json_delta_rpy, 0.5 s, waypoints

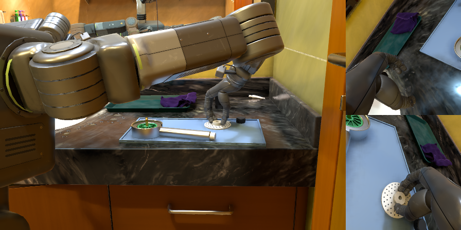R 624 -284 26, 0 0 -100, 43 90 0, 24, tips 15 25 124, 23 65 125, 6 64 125, -10 40 65, -22 39 59. L 493 74 119, 0 0 -100, -98 18 0, 60, tips 15 -9 124, 24 -84 125, 7 -84 125, -10 -40 66, -21 -39 60. Base. Camera -316 -556 322, 88 40 -27, 40 -92 -4

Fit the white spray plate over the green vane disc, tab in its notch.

{"right": {"position": {"x": -2.6, "y": 3.1, "z": 19.3}, "rotation": {"roll": 0.1, "pitch": 0.1, "yaw": -0.5}, "grip": 0.08, "thumb": {"thumb_x": 0.9, "thumb_y": 12.8, "thumb_z": -2.7}, "index": {"index_x": -1.0, "index_y": -6.8, "index_z": -1.8}, "middle": {"middle_x": 0.0, "middle_y": -5.9, "middle_z": -2.0}, "ring": {"ring_x": 0.0, "ring_y": -0.1, "ring_z": -5.0}, "little": {"little_x": 1.2, "little_y": 1.0, "little_z": -4.0}}, "left": {"position": {"x": 0.2, "y": -0.1, "z": 0.0}, "grip": 0.63, "thumb": {"thumb_x": -0.2, "thumb_y": -0.1, "thumb_z": 0.0}, "index": {"index_x": 0.0, "index_y": -0.2, "index_z": 0.0}, "middle": {"middle_x": -0.1, "middle_y": 0.6, "middle_z": 0.0}, "little": {"little_x": 0.3, "little_y": 0.0, "little_z": 0.2}}, "base": {"forward": 0.1, "left": 0.1, "turn_left": 0.0}}
